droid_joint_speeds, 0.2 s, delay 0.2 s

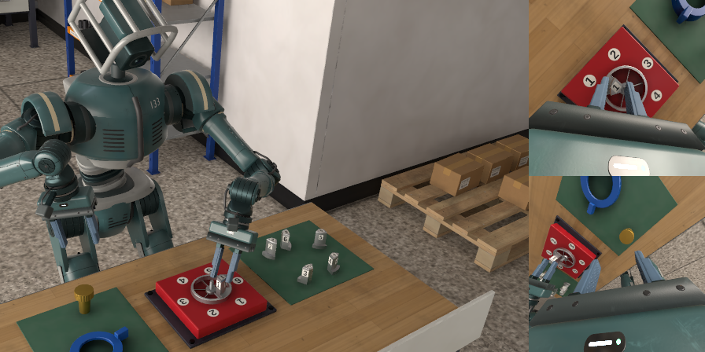R joints 72 65 -48 114 -83 104 -98, 412 -284 211, 11 19 -98, -56 -80 -22, 62. L joints 59 17 -50 86 -121 84 -7, 556 8 96, 25 -42 -87, -86 -51 0, 29. Torso joints 401. Base. Camera 1562 -747 1071, -67 57 -48, 60 79 10

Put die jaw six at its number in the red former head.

[0.00, 0.00, 0.00, 0.00, 0.00, 0.00, 0.00, 0.44, 0.04, 0.33, 0.20, 0.51, 0.10, 0.35, 0.45, 0.73, -0.001, 0.000, 0.000, 0.00]
